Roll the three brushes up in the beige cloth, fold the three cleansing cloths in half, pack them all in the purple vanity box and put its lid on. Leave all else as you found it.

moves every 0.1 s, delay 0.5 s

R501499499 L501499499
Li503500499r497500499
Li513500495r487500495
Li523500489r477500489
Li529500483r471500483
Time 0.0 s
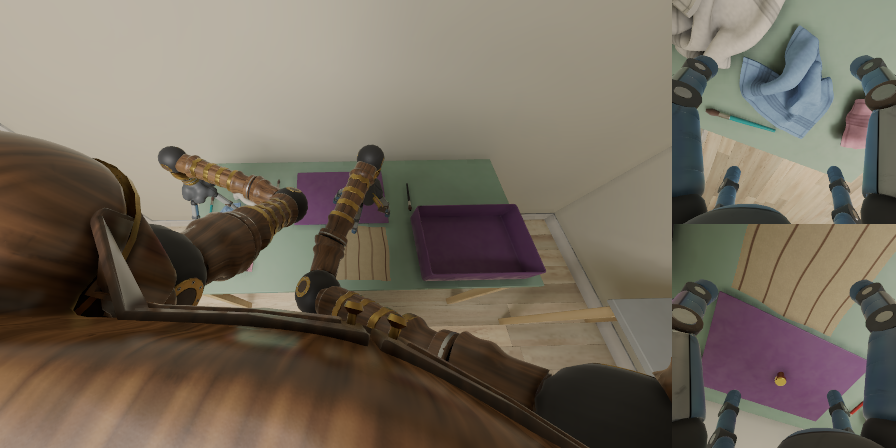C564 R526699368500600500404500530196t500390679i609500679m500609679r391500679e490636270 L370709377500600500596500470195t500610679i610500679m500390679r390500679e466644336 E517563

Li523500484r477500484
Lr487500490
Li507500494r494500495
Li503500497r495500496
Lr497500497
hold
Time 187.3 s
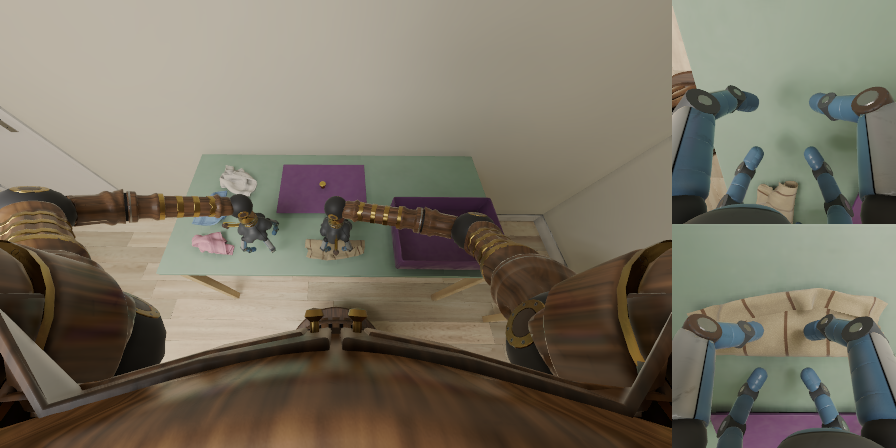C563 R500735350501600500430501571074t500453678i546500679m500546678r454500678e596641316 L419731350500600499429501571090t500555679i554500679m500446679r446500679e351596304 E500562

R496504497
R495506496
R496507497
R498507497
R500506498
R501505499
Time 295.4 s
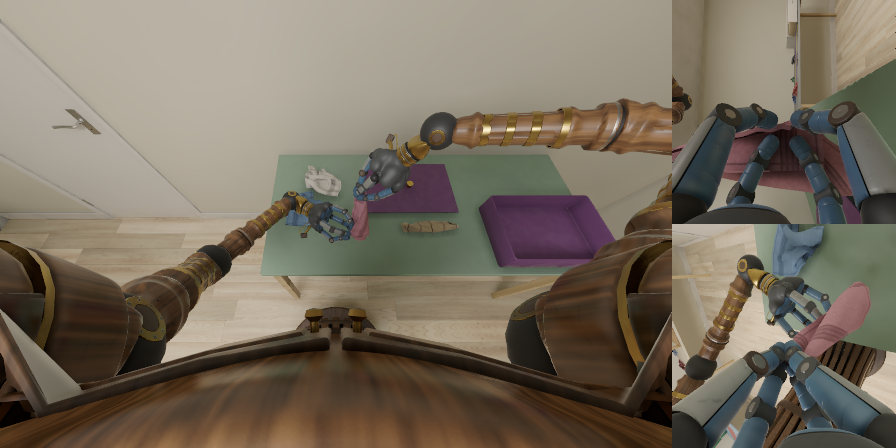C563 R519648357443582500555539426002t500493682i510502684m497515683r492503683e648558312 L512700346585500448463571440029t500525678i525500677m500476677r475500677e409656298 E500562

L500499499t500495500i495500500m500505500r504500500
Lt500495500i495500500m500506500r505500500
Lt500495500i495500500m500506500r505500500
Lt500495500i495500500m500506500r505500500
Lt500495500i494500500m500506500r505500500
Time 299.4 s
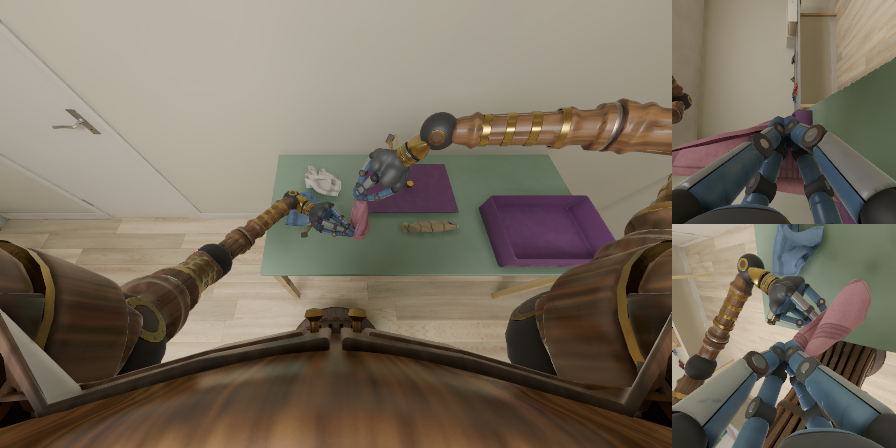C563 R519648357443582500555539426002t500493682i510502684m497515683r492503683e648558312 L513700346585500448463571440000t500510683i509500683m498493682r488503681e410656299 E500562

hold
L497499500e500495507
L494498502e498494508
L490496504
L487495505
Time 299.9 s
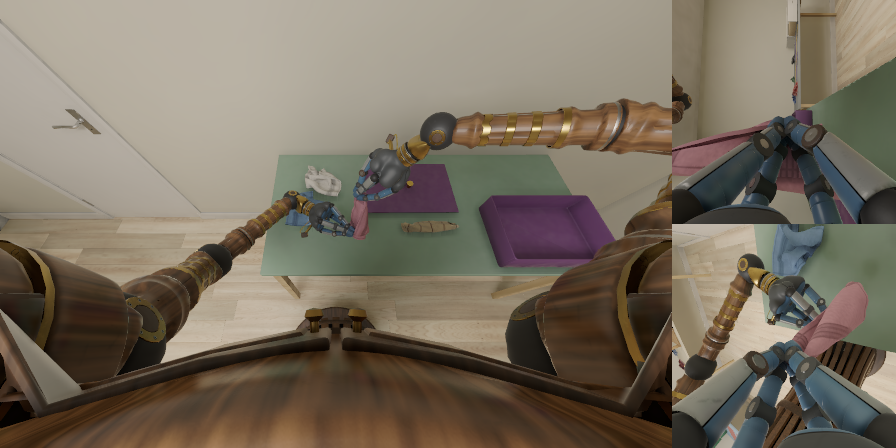C563 R519648357443582500555539426002t500493682i510502684m497515683r492503683e648558312 L513700346585500448463571440000t500510683i509500683m498493682r488503681e410656299 E500562

L486494506
L485494507
L486494507
L487494506
L490495504
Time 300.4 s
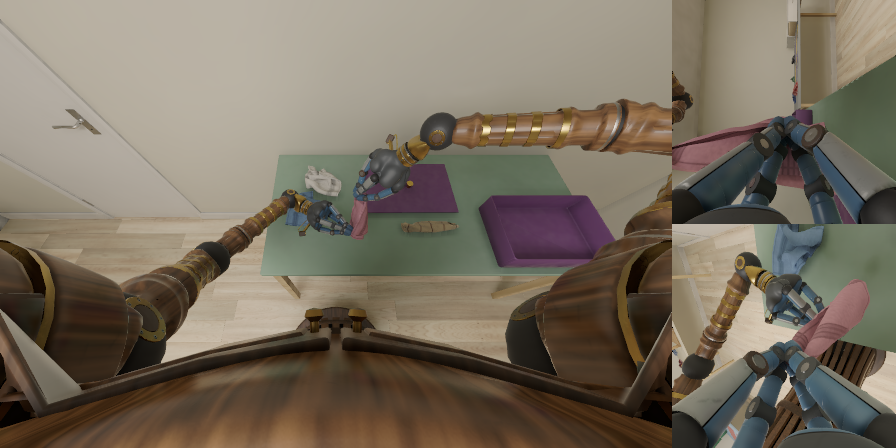C563 R519648357443582500555539426002t500493682i510502684m497515683r492503683e648558312 L510700348585500448463571440000t500510683i509500683m498493682r488503681e408655300 E500562

L493497503
L496498500
hold
hold
hold
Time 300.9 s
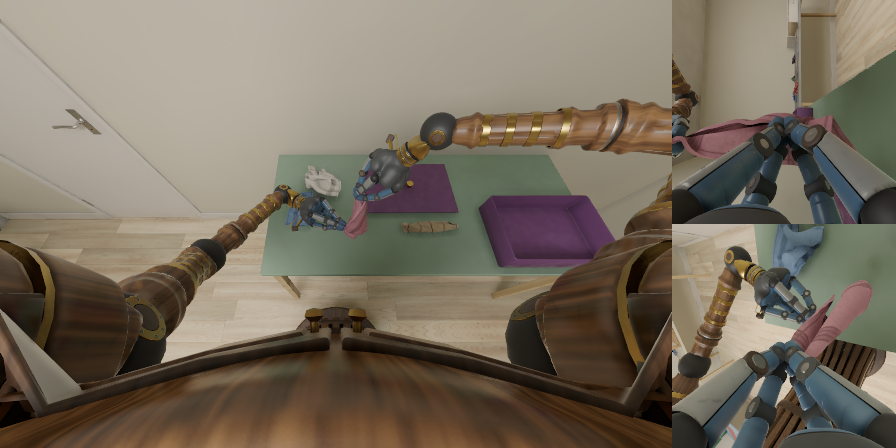C563 R519648357443582500555539426002t500493682i510502684m497515683r492503683e648558312 L503697352585500448463571440000t500510683i509500683m498493682r488503681e406653301 E500562

hold
hold
hold
hold
hold
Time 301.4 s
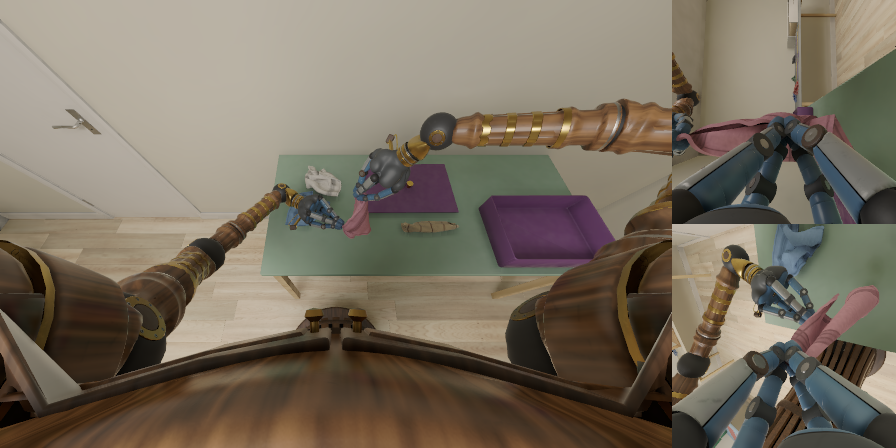C563 R519648357443582500555539426002t500493682i510502684m497515683r492503683e648558312 L502696353585500448463571440000t500510683i509500683m498493682r488503681e405653302 E500562

hold
R500499499498503500500 L498498499501499502500
R500500499495507499500 L497497500502498503500
R500500498494510499500 L496496500502498504500
R500500498493511499500e496493504 L494495500502498505500
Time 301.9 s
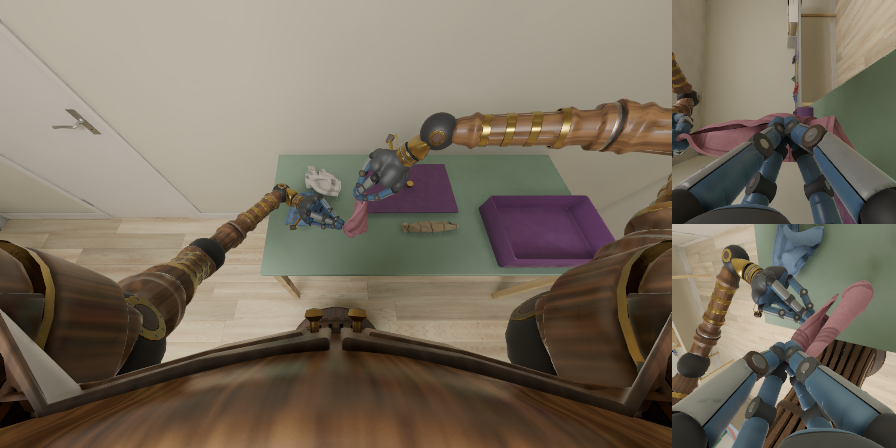C563 R519648357443582500555538426002t500493682i510502684m497515683r492503683e648558312 L502696353585500448463571440000t500510683i509500683m498493682r488503681e405653302 E500562

R502500499493512499500 L492494500503497506500e484496495
R502500500492513498500 L491493501503497506500
R502501499491513498500 L491493501503496506500
R503501499491514498500 L491492501504496507500
R504501499491515498500 L490491501504497507500
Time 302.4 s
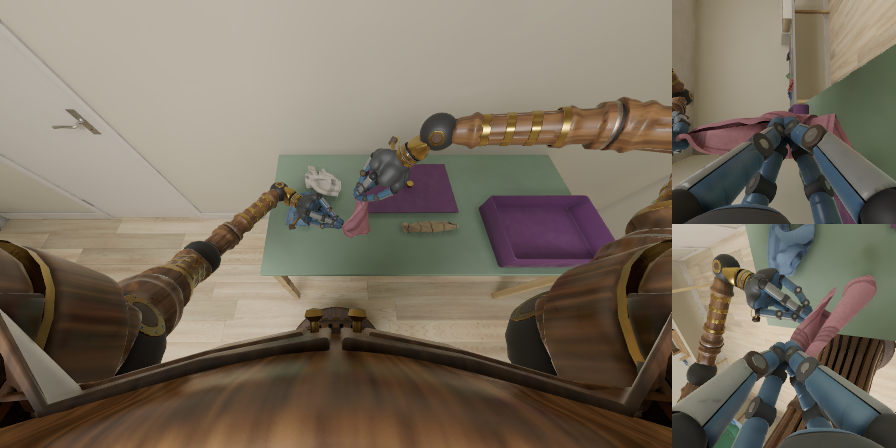C563 R519649357443582500546532417002t500493682i510502684m497515683r492503683e648557313 L501696353586505450461570440000t500510683i509500683m498493682r488503681e402653299 E500562

R503501499490515498500e496494504 L491491501503497507500
R503502500490516499500 L491491502503496507500
R504502500490516499500e495492504 L491491502504496507500
R505502499490516498500 L492490501504497507500
R505502499490516498500 L493490500504497508500
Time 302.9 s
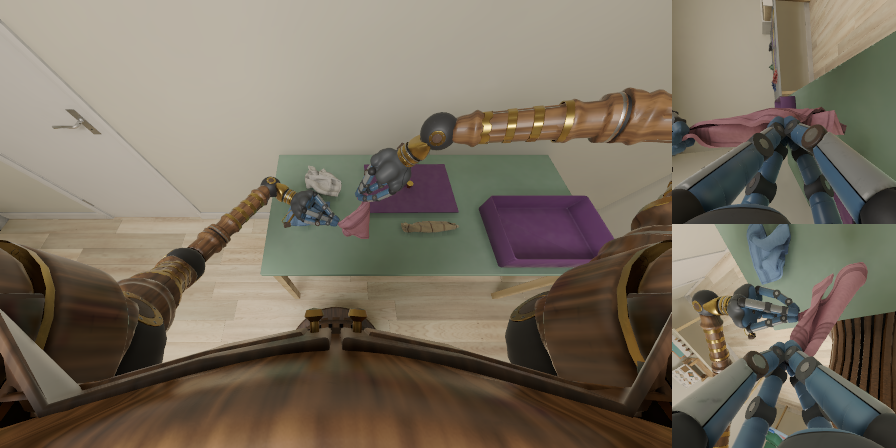C563 R521650357446584501524517404002t500493682i510501684m497515683r492503683e647552314 L497693355588520457456569442000t500510683i509500683m497493682r488503681e393652294 E500562

R504502499491515498500 L495491500503496507500e485492499
R504501499491515498500 L496491500503496507500
R504502499491515498500e495493504 L497491499503497507500
R505503499492516498500e496490503 L498491499503497508500
R505503499492516498500e496490503 L499491499502497508500
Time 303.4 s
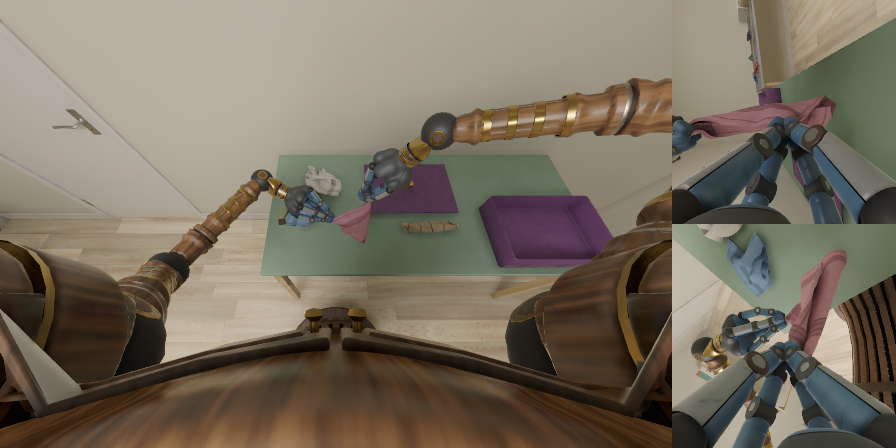C563 R524651357449586500494497400002t500493682i510501684m498515683r492503683e645547315 L492689356587534464451566443000t500510683i509500683m497493682r488503681e384649290 E500562

R505503499492516498500e493491505 L499490499502496508500
R506504499492517497500 L499490500502496508500
R507504499492517497500 L499489499502497508500
R507505499492516498500 L500490499502497508500
R507505499492517498500e494494504 L500490500502496508500
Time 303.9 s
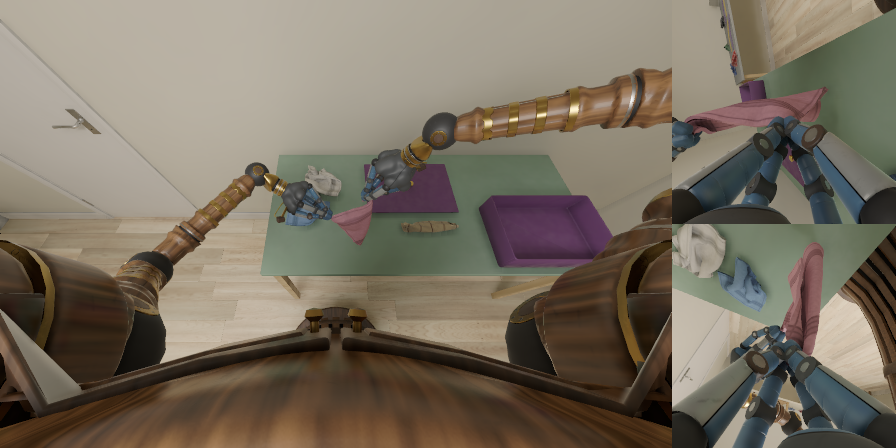C563 R527653358451587501465481408002t500493682i510501684m498515683r492503683e643542315 L491684357583549472445561443000t500510683i509500683m497493682r488503681e377644288 E500562

R507505499492517498500e494492504 L500490500502497509500
R506505499492517498500e493493505 L500489499502497509500
R506505499492517497500e497501504 L500490499503496508500
R506504499492516497500e503512501 L500491499503497508500
R506505499492516498500e504512500 L500491499502497508500
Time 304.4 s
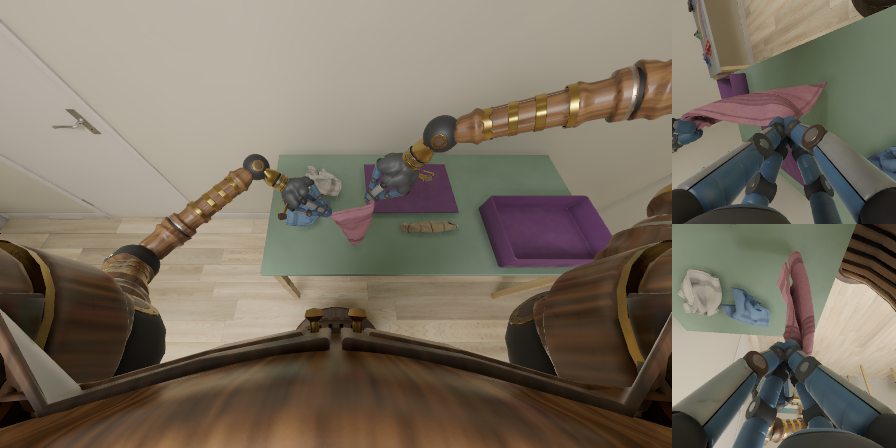C563 R531656358455589502437470428003t500493682i510500684m498515683r492503683e641537317 L490680358576562480440554441000t500510683i509500683m497493682r488503681e371638291 E500562

R506505499493516498500 L501491500501497508500
R503502499496510499500 L501495500501498505500
L500498499
hold
hold
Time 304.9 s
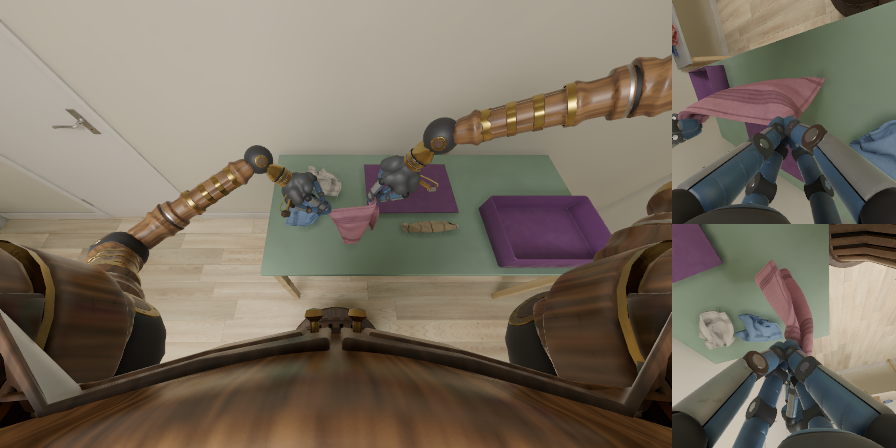C563 R534659358460592501417464457003t500493682i510500684m499515683r492503683e640536318 L490675358566574487435547440000t500510683i509500683m497493682r488503681e367631296 E500562

hold
hold
R500500499
hold
hold
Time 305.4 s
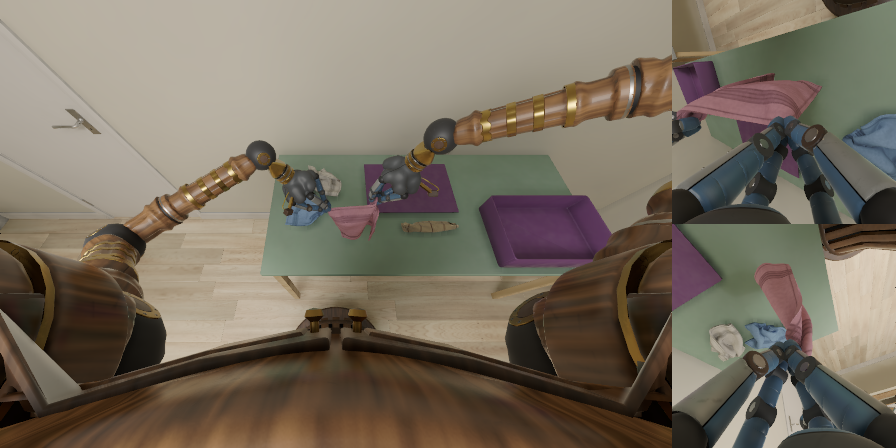C563 R535660358461592501412463469003t500493682i510500684m499515683r492503683e640536318 L490673358561578490434543439000t500510683i509500683m497493682r488503681e366627300 E500562

hold
hold
hold
hold
hold
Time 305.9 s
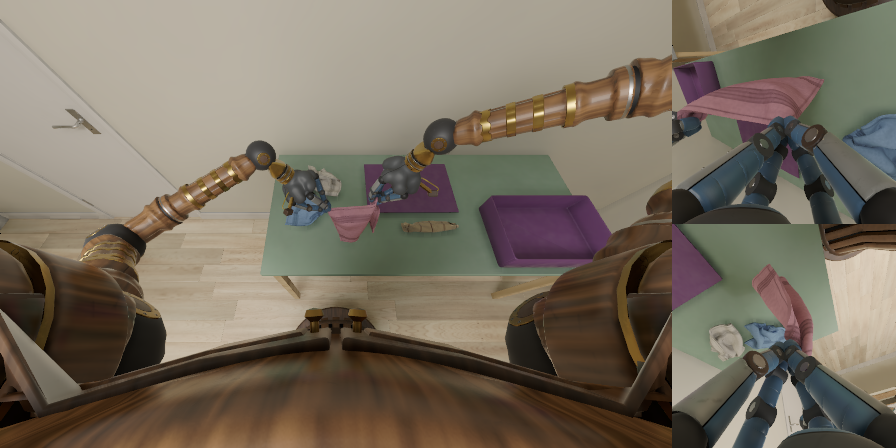C563 R535660358461592501412463469003t500493682i510500684m499515683r492503683e640536318 L490674358561578490434544439000t500510683i509500683m497493682r488503681e366627300 E500562

hold
hold
hold
hold
hold
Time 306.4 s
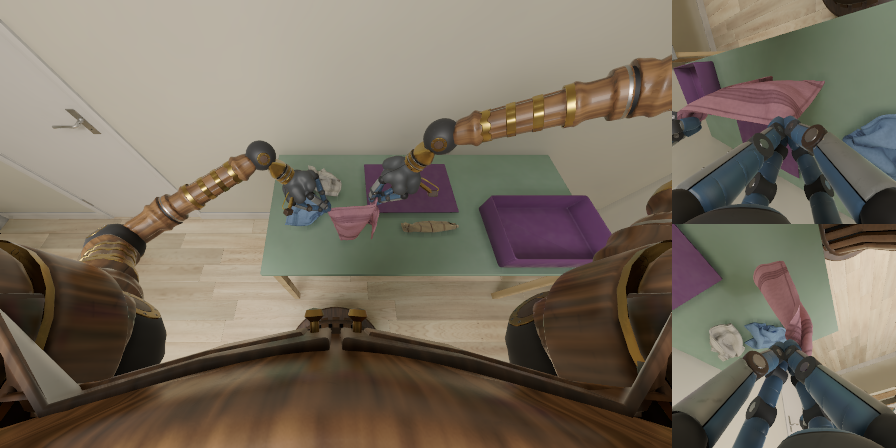C563 R535660358461592501412463469003t500493682i510500684m499515683r492503683e640536318 L490674358561578490434544439000t500510683i509500683m497493682r488503681e366627300 E500562

hold
hold
hold
hold
hold
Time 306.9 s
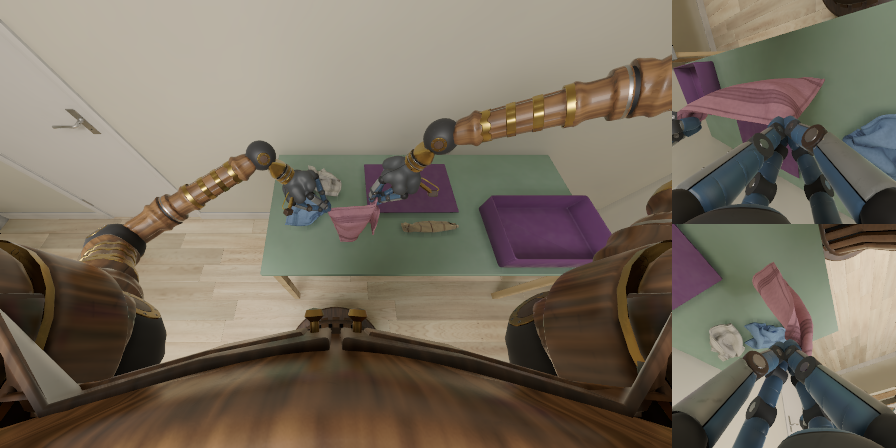C563 R535660358461592501412463469003t500493682i510500684m499515683r492503683e640536318 L490674358561578490434544439000t500510683i509500683m497493682r488503681e366627300 E500562

hold
hold
hold
hold
hold
